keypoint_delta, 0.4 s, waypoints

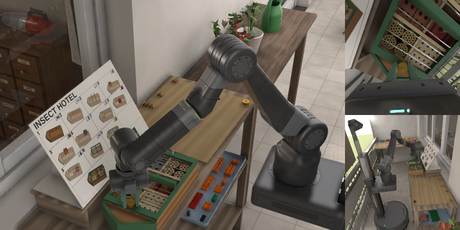R -129 1054 1034, 0 100 0, 98 0 17, 27. Base. Camera 1995, 0 58 82, 100 0 0

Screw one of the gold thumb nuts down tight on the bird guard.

R500499500515500531484500467 B500500500
